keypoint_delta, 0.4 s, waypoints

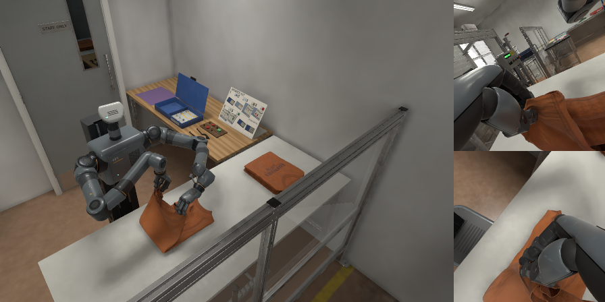R -362 1192 1215, -45 86 -26, 61 50 62, 0, tips 16 39 124, 24 51 125, 6 51 125, -13 47 121. L -210 1193 1054, -37 86 -34, 43 49 76, 0, tips 18 -44 121, 25 -61 126, 6 -59 125, -13 -53 121. Base. Camera 2195, 1 60 80, 100 -2 0

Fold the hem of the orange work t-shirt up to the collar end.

R494500488497501505498501504t506536482i498477488m500487493r500500500 L489500483498499504497500505t503474487i498522491m500512494r500501500 B500500509
